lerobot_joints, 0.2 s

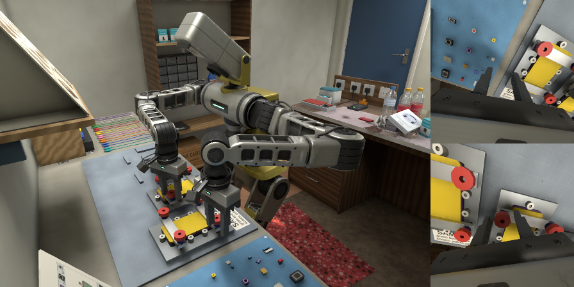R joints 93 -10 -92 74 -87 88 -122, 389 136 923, 0 0 -100, 44 -90 0, 47. L joints 111 81 -105 111 -85 95 -140, 374 385 965, 1 0 -100, 17 -99 0, 41. Torso joints 374. Base. Camera 648 832 1425, -48 -77 -42, -84 54 -3
{"right_j1.pos": 92.7, "right_j2.pos": -10.5, "right_j3.pos": -92.3, "right_j4.pos": 73.6, "right_j5.pos": -86.7, "right_j6.pos": 87.9, "right_j7.pos": -121.9, "right_grip.pos": 43, "left_j1.pos": 111.4, "left_j2.pos": 80.6, "left_j3.pos": -104.6, "left_j4.pos": 111.2, "left_j5.pos": -84.7, "left_j6.pos": 94.6, "left_j7.pos": -139.9, "left_grip.pos": 37, "t1.pos": 373.9, "forward.pos": 0.0, "left.pos": 0.0, "turn_left.pos": 0.0}

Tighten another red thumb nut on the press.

{"right_j1.pos": 92.7, "right_j2.pos": -10.4, "right_j3.pos": -92.3, "right_j4.pos": 73.5, "right_j5.pos": -86.6, "right_j6.pos": 87.9, "right_j7.pos": -121.9, "right_grip.pos": 23, "left_j1.pos": 111.4, "left_j2.pos": 80.6, "left_j3.pos": -104.6, "left_j4.pos": 111.2, "left_j5.pos": -84.7, "left_j6.pos": 94.6, "left_j7.pos": -139.9, "left_grip.pos": 37, "t1.pos": 373.9, "forward.pos": -0.1, "left.pos": 0.0, "turn_left.pos": 0.0}
